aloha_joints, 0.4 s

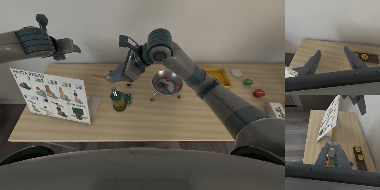R joints 49 12 -51 130 -121 90 11, 448 133 337, 12 69 -71, 99 -17 0, 27. L joints 85 66 -91 133 -141 84 88, 612 373 333, 68 20 -71, 29 -96 0, 82. Torso joints 842. Base. Head 0 60. Camera 122 4 750, 50 0 -87, 0 -100 0
[1.481, 1.147, -1.590, 2.326, -2.456, 1.469, 1.542, 0.64, 0.862, 0.202, -0.890, 2.263, -2.116, 1.576, 0.184, 0.21, 0.842, 0.000, 0.000, 0.000, 0.001, 1.047]

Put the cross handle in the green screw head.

[1.480, 1.147, -1.590, 2.326, -2.456, 1.467, 1.541, 0.64, 0.779, 0.207, -0.959, 2.229, -2.209, 1.498, 0.121, 0.10, 0.842, 0.000, 0.000, 0.000, 0.002, 1.046]
